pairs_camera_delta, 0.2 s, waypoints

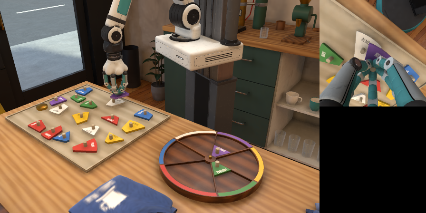R -187 -70 1311, 2 88 48, 50 41 -77, 7, tips 0 -11 147, 11 -4 146, 7 10 147, -7 10 146, -11 -4 147. Base. Camera 637, -3 -88 -47

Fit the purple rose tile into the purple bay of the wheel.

position x=+48 y=+18 z=-35 rotation rx=-0.4 ry=+1.3 rz=+0.2 grip=-7 thumb thumb_x=+0 thumb_y=+13 thumb_z=-7 index index_x=-15 index_y=+5 index_z=-11 middle middle_x=-11 middle_y=-15 middle_z=-11 ring ring_x=+11 ring_y=-16 ring_z=-12 little little_x=+19 little_y=+6 little_z=-12 | base forward=+0 left=+0 turn_left=+0.0
